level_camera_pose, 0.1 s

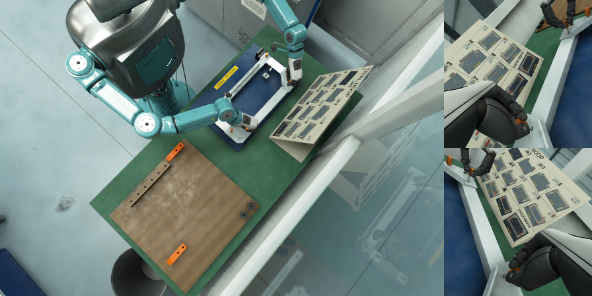R 114 1111 355, 0 100 0, 98 0 -21, 5, tips 15 35 125, 21 54 125, 4 56 126. L 316 1111 577, 0 100 0, -31 0 95, 5, tips 15 -35 124, 21 -54 125, 4 -55 126. Base. Camera 1201, 0 97 23, 100 0 0
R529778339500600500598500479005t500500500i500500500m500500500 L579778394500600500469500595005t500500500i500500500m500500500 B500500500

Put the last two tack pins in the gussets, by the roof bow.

R528780339499600500598501479000t499505499i500498499m500495498 L579780394500600500469500595000t500494498i500503499m500504499
